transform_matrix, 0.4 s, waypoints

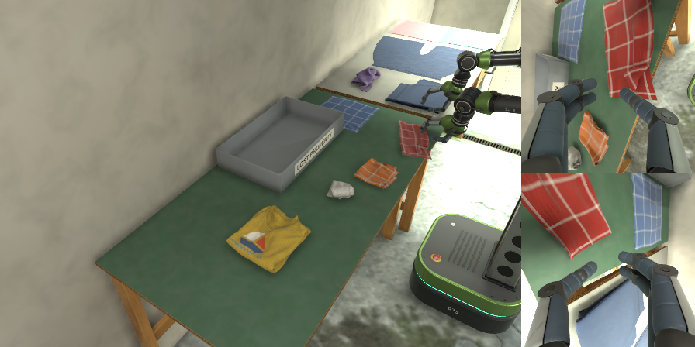R 405 -96 97, 67 19 -72, 74 -5 67, 30, tips 0 -24 145, 12 23 147, -12 23 147. L 324 142 107, 72 -19 -67, -70 -15 -70, 32, tips 0 25 146, 12 -24 147, -12 -24 147. Base. Camera 31 1598 1004, 48 -61 -62, -80 -59 -4
right matrix: -0.097 0.738 0.667 0.405 0.980 -0.047 0.194 -0.096 0.174 0.673 -0.719 0.097; gripper: 0.030; thumb: 0.000 -0.024 0.145; index: 0.012 0.023 0.147; middle: -0.012 0.023 0.147
left matrix: -0.029 -0.698 0.715 0.324 -0.969 -0.155 -0.190 0.142 0.244 -0.699 -0.672 0.107; gripper: 0.032; thumb: 0.000 0.025 0.146; index: 0.012 -0.024 0.147; middle: -0.012 -0.024 0.147
base: 0.000 0.000 0.000

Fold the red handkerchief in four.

right matrix: -0.042 0.758 0.651 0.408 0.984 -0.080 0.157 -0.108 0.171 0.648 -0.743 0.105; middle: -0.012 0.024 0.147
left matrix: 0.388 -0.700 0.599 0.350 -0.841 -0.536 -0.081 0.114 0.378 -0.472 -0.797 0.105; gripper: 0.042; thumb: 0.000 0.030 0.146; index: 0.012 -0.029 0.147; middle: -0.012 -0.029 0.147
